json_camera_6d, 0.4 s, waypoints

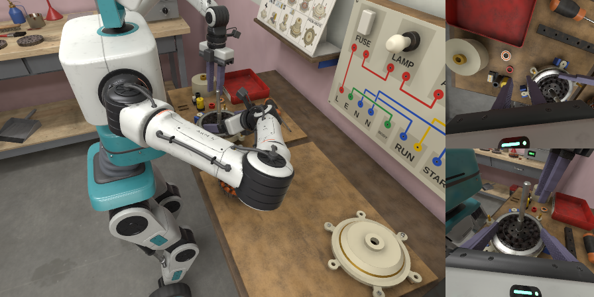R -1 -96 966, -47 -7 88, 82 -40 40, 118. L -30 -220 1048, -5 78 62, 71 47 -53, 38. Base. Camera 649, -2 -74 -67
{"right": {"position": [-0.001, -0.096, 0.966], "rotation": [-0.323, -0.915, -0.243, 0.824, -0.398, 0.404], "gripper": 0.118}, "left": {"position": [-0.030, -0.220, 1.048], "rotation": [0.705, -0.410, 0.578, 0.707, 0.465, -0.533], "gripper": 0.038}, "base": [0.000, 0.000, 0.000]}

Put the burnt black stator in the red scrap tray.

{"right": {"position": [-0.001, -0.099, 0.964], "rotation": [-0.321, -0.917, -0.238, 0.823, -0.394, 0.408], "gripper": 0.128}, "left": {"position": [-0.006, -0.188, 0.988], "rotation": [0.487, -0.577, 0.656, 0.874, 0.310, -0.375], "gripper": 0.038}, "base": [0.000, 0.000, 0.000]}
